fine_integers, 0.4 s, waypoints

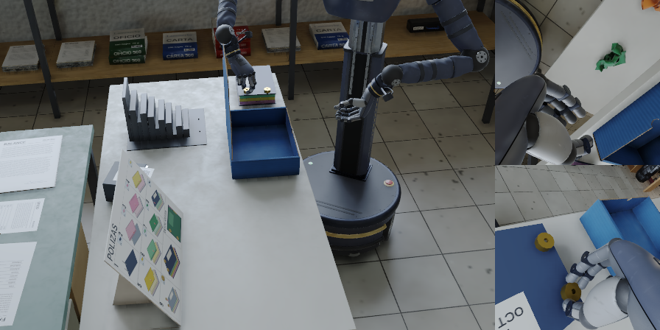R 312 -352 870, -1 0 -100, 44 90 -1, 19, tips 15 30 125, 25 63 126, 6 64 125, -10 40 60, -20 39 54. L 389 41 906, 33 -92 -21, 7 -20 98, 24, tips 15 -28 124, 21 -66 125, 4 -66 125, -12 -67 122, -28 -69 109. Base. Camera 2096 474 2046, -71 -33 -62, -41 91 -2
31160,-35157,86966,-7081,-30525,82,1857,1457,2983,12452,2454,6302,12594,601,6379,12526,-962,3984,6003,-2050,3897,5424,38874,4135,90573,17626,3024,2483,2376,1526,-2764,12395,2077,-6643,12511,393,-6636,12531,-1225,-6656,12185,-2793,-6918,10871,0,0,0

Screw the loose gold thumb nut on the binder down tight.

31182,-35092,87012,-17500,-26054,89,389,1753,4541,11964,2324,5493,12378,591,5725,12269,-960,4081,5755,-2060,4000,5188,38898,4149,90524,17606,2948,2465,2399,1538,-2742,12398,2074,-6649,12509,390,-6642,12528,-1223,-6662,12182,-2799,-6921,10869,6,-7,-5
